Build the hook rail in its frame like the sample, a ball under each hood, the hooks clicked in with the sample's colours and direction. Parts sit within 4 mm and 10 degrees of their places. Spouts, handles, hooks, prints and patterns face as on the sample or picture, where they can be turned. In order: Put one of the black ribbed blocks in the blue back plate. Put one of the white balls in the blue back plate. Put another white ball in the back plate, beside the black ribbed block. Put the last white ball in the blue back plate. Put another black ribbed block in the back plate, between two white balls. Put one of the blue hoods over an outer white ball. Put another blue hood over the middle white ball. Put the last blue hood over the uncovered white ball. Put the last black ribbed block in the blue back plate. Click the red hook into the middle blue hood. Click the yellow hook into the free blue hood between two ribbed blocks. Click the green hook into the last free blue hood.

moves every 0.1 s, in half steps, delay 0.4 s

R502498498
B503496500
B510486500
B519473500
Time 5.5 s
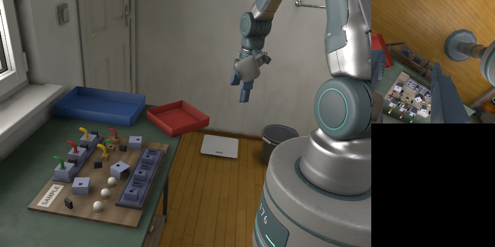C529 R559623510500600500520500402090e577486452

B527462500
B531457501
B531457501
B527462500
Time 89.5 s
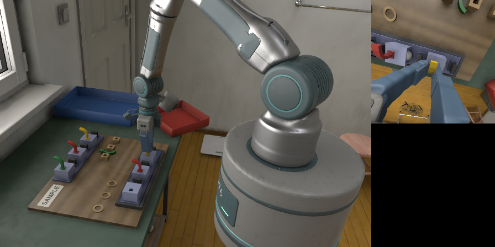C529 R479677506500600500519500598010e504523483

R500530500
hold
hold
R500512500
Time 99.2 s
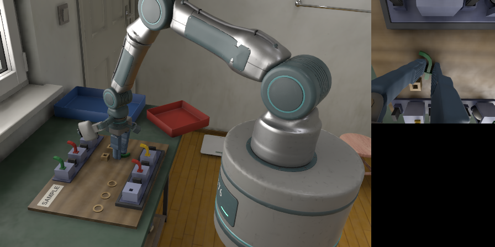C529 R449691514496600502456500410017e491545482

R511414480514482495500
R517438471524472491500
R520462461531464487500
R522478457533462483500
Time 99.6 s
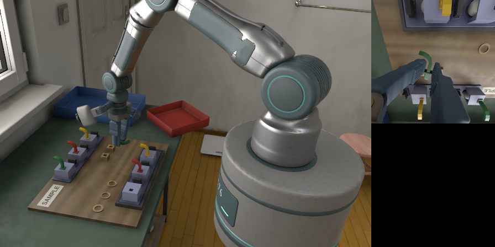C529 R449674514496600503456501410017e495531479

R522490457535460481500
R522494457535460479500
R522494459533462477500
R520494459533464477500
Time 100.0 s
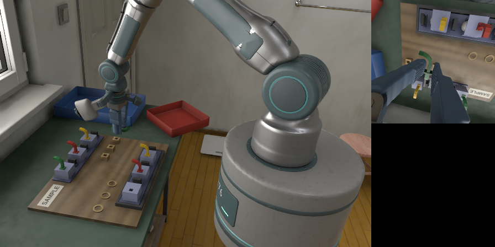C529 R452660508499598518474517405017e497517468

R520494457531464473500
R520494457531466471500
R522494457531468469500
R522494457531470467500
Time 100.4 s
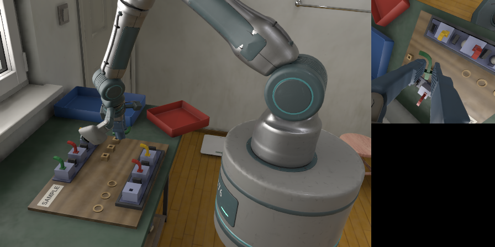C529 R456659499505591542506541409017e492515455

R522492455531472463500
R522492455529474463500
R522492455530476461500
R522492455530478459500
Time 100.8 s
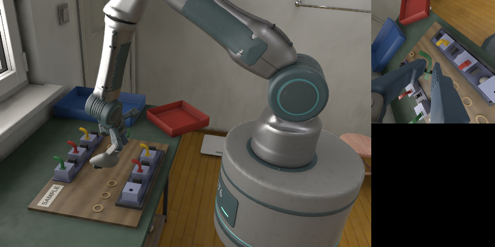C529 R459658490509577563537556426017e485519442

R520492455528480457500
R520492455528482457500
R520492455528484457500
R520492453528486455500
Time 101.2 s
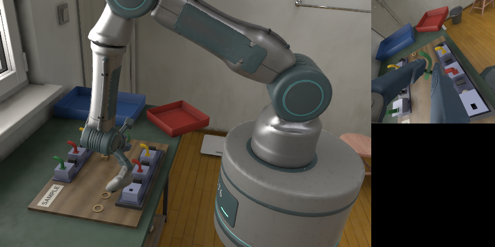C529 R463657480513558580565556449017e478527427

R520494453528490455500
R520498453528492455500
R520510455528496455500
R520522457526498457500
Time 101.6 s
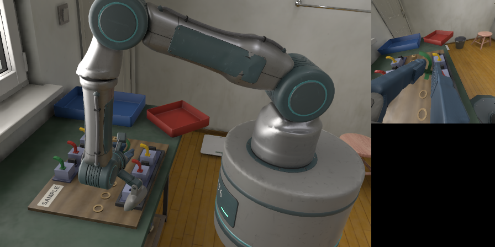C529 R467656471515536592587540470017e473539412

R513546470517498471500
R507562486509498486500
R504554498504500496500
R502532502500500498500
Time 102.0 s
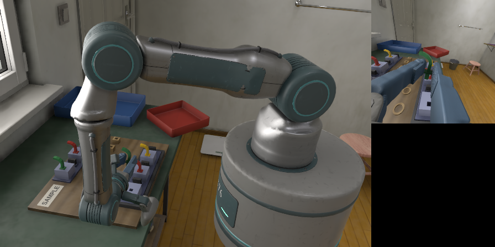C529 R471656460517511598597513481017e472555399

R502514502
hold
hold
hold
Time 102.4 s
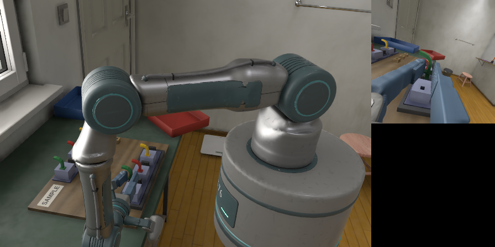C529 R472667456518499598598501482017e471574395

hold
hold
hold
hold
hold
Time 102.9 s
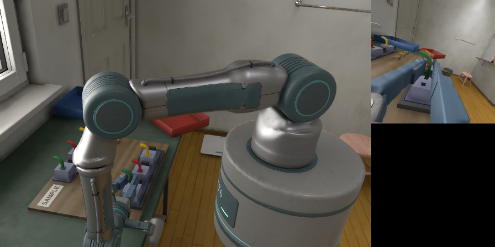C529 R472669456518500598598500482017e471575395

R500500502
hold
R502498502
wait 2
R502504500502498502500
R500510500
R500514500502498502500
R502516500
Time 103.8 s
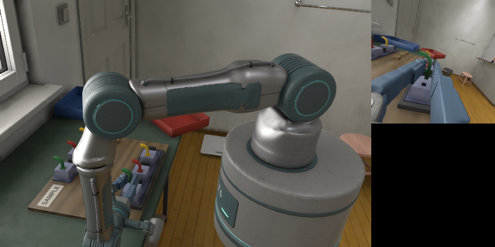C529 R472669456518500598598500482017e471575395

R502516502
R502514502
R502514500
R502512500
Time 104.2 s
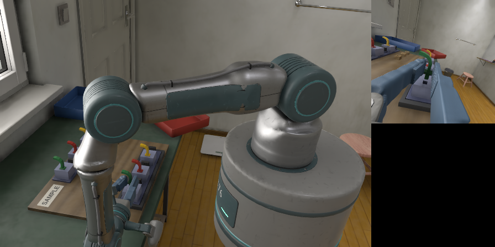C529 R472671456517499599599501483017e471578395

hold
hold
hold
R502498500500500500510
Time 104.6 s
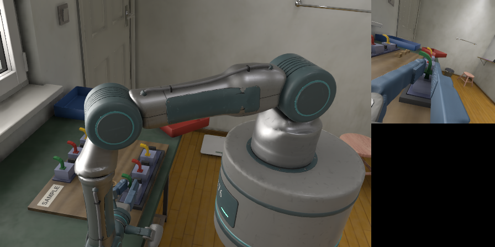C529 R472675456516499599599502484017e472582395

hold
hold
hold
hold
hold
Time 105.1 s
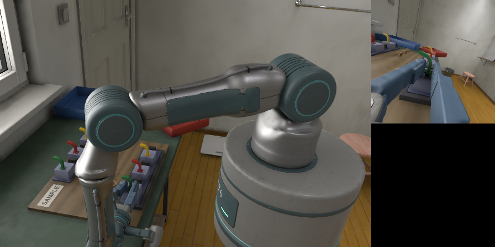C529 R472676456516499599599501484017e472583395

hold
hold
hold
R506496500
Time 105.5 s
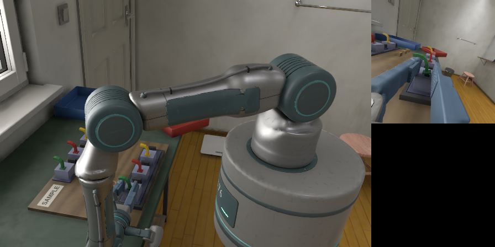C529 R472676456516499599599501484028e472583395

R504496492
R501498480
R497498468
R496498460
R496498458
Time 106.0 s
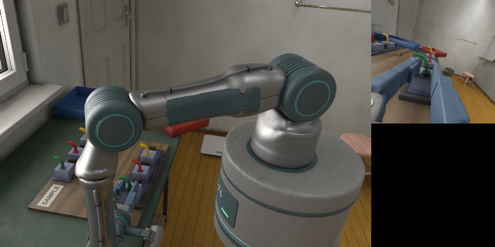C529 R473676456516499599599501484028e472583395

R495498462
R497488476500500502497
R498470490
R502446500
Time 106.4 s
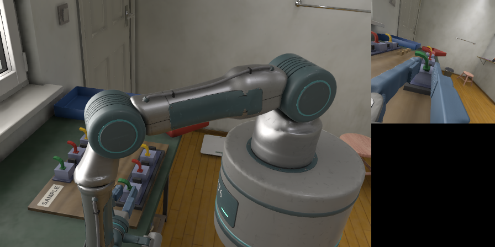C529 R472676449516499599599501484028e473583390

R502422502496500506500
R502420506489502516500
R502440508479504529500
R502466512472506539500
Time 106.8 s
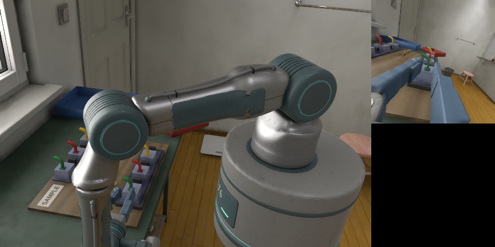C529 R471672444516499599599502484025e475580386

R502480512468506545500
R502488512468510545500
R502492510466514543500
R500498510466516543500
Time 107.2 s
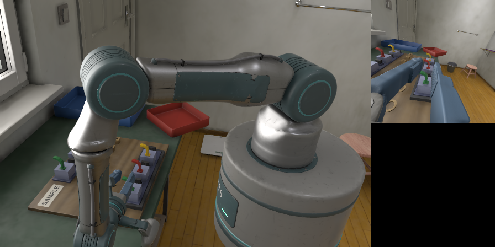C529 R471658446516512598597515482025e475560387

R500498510466518543500
R502500510466520541500
R502502508464522539500
R500502508465524537500
